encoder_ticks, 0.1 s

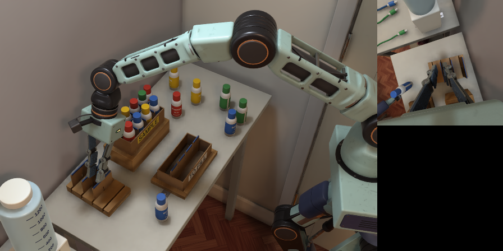R joints 0 56 1 65 22 53 -78, 702 86 125, 13 30 -94, 91 -41 0, 18. Torso joints 371. Camera 373 817 1153, 8 -67 -74, -99 -15 3
2050,2684,2055,2787,2293,2653,1160,18,371

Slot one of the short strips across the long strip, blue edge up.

2050,2705,2059,2780,2292,2641,1153,21,371
